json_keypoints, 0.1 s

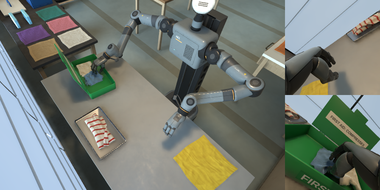R 625 -407 58, 31 -4 -95, 94 -11 32, 21, tips 17 28 124, 25 66 125, 6 66 124, -14 66 121. L 571 332 128, 16 2 -99, -98 -15 -16, 27, tips 17 -25 123, 25 -68 124, 6 -69 124, -14 -68 121. Base. Camera 1023 589 1106, -40 -45 -80, -77 64 3
{"right": {"points": [587.7, -402.0, 171.9, 606.1, -404.6, 51.6, 644.7, -409.2, 64.6], "thumb": [16.7, 28.1, 123.8], "index": [25.2, 65.6, 125.0], "middle": [5.6, 65.7, 124.4], "ring": [-14.3, 66.1, 120.8]}, "left": {"points": [551.5, 329.7, 246.0, 547.8, 328.5, 123.9, 593.2, 335.2, 131.3], "thumb": [17.2, -25.5, 123.1], "index": [25.5, -68.5, 124.4], "middle": [5.6, -68.5, 124.2], "ring": [-14.5, -68.4, 121.1]}, "base": [0.0, 0.0, 0.000]}

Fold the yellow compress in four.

{"right": {"points": [588.0, -399.8, 198.1, 602.9, -401.6, 77.3, 642.5, -406.4, 89.4], "thumb": [16.5, 27.8, 124.1], "index": [25.0, 65.1, 124.8], "middle": [5.6, 66.0, 124.5], "ring": [-13.9, 66.4, 120.7]}, "left": {"points": [551.5, 329.9, 246.0, 547.9, 328.6, 123.8, 593.1, 335.3, 131.2], "thumb": [17.1, -25.4, 123.1], "index": [25.0, -68.9, 125.1], "middle": [5.6, -68.6, 124.2], "ring": [-14.8, -68.5, 121.1]}, "base": [-0.2, 0.0, 0.000]}
